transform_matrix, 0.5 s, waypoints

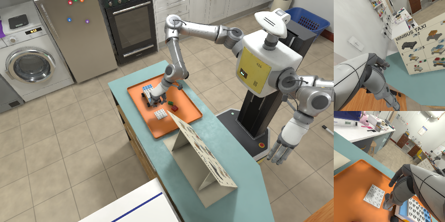R 680 -133 83, 3 0 -100, 100 -1 3, 11, tips 16 31 123, 18 71 124, 7 47 81, -11 43 71. L 424 460 290, 0 0 -100, -91 -42 0, 104, tips 9 10 133, 25 -112 135, 6 -113 135, -11 -113 131. Base. Camera 977 633 1089, -25 -55 -79, -88 47 -5
right matrix: 0.010 1.000 0.026 0.680 1.000 -0.010 0.000 -0.133 0.001 0.026 -1.000 0.083; gripper: 0.011; thumb: 0.016 0.031 0.123; index: 0.018 0.071 0.124; middle: 0.007 0.047 0.081; ring: -0.011 0.043 0.071
left matrix: 0.422 -0.906 0.003 0.424 -0.906 -0.422 -0.004 0.460 0.005 -0.001 -1.000 0.290; gripper: 0.104; thumb: 0.009 0.010 0.133; index: 0.025 -0.112 0.135; middle: 0.006 -0.113 0.135; ring: -0.011 -0.113 0.131
base: 0.000 0.000 0.000

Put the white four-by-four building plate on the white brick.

right matrix: 0.006 1.000 0.028 0.680 1.000 -0.006 0.001 -0.115 0.001 0.028 -1.000 0.051; gripper: 0.032; thumb: 0.014 0.017 0.124; index: 0.016 0.084 0.125; ring: -0.011 0.043 0.072
left matrix: 0.422 -0.906 0.004 0.424 -0.906 -0.422 -0.005 0.460 0.006 -0.001 -1.000 0.290
